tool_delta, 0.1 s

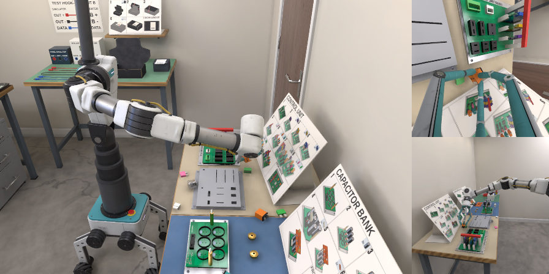R 156 740 1099, 3 79 61, 63 -49 61, 15, tips 0 -20 198, -1 0 197, -18 11 199. Base. Camera 799, -1 51 86, 100 2 0

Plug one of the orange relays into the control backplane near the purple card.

R498488485499500463485t500510497i496498499m513487494 B500500500
